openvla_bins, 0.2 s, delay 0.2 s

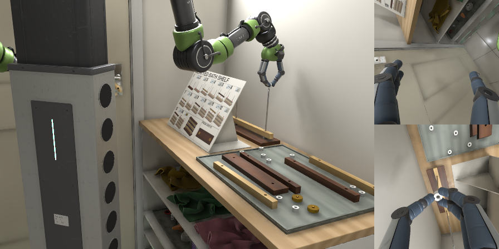R 327 -164 1398, -2 96 28, -96 5 -26, 5, tips 0 -12 144, 12 12 146, -12 9 146. L -417 13 1399, 33 43 84, -30 89 -34, 126, tips 0 75 145, 12 -74 147, -12 -74 147. Base. Camera 475, 2 -96 -28

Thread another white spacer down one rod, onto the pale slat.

128 142 132 147 125 138 0 128 128 128 128 128 128 128 128 128 128 128 128 128 128 128 255 128 128 128 128 128 128 128 128 128 128 128 128
